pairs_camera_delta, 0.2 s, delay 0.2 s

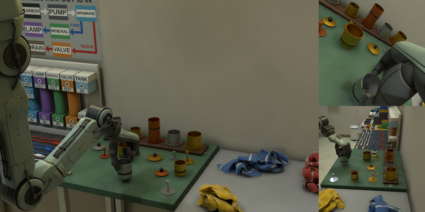R -129 206 1772, 4 93 36, 60 -31 74, 31, tips 19 21 149, 19 89 150, 8 52 85, -13 48 75. Base. Camera 895, -4 -93 -36

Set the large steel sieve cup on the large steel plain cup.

position x=+50 y=-52 z=+58 rotation rx=-0.1 ry=+0.0 rz=+0.1 grip=-15 thumb thumb_x=+1 thumb_y=+14 thumb_z=-2 index index_x=+1 index_y=-14 index_z=-2 middle middle_x=+0 middle_y=+0 middle_z=-6 ring ring_x=+0 ring_y=+1 ring_z=-4 | base forward=+0 left=+0 turn_left=+0.0
